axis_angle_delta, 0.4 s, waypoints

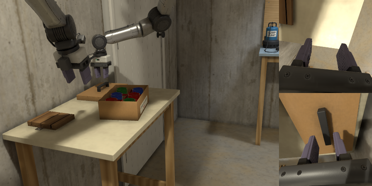R 482 -166 100, 0 0 -100, 100 8 0, 34. L 258 297 214, 1 -31 -95, -100 -3 0, 55. Base. Camera -323 1009 426, 43 -85 -29, -90 -44 -5

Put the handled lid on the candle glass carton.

right position: -0.1 0.1 -4.8; rotation: -0.05 -0.07 -1.00 0.5
left position: 0.0 0.0 0.0
base: 0.0 0.0 0.0
